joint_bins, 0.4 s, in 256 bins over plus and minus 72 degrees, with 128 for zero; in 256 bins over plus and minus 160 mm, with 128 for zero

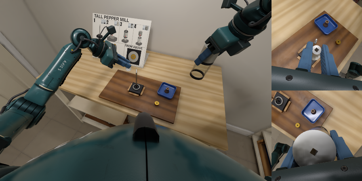R joints 84 58 -64 117 -93 93 30, 450 -217 315, 29 16 -94, 47 -88 0, 52. L joints 43 29 -32 97 -102 78 -34, 520 69 222, 20 -73 -65, -97 -26 0, 17. Torso joints 442. Base. Head 4 52. Camera 104 5 563, 61 4 -79, 6 -100 0

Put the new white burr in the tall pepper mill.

128 128 128 128 128 128 128 97 131 122 123 124 123 126 130 0 128 128 128 128 128 128
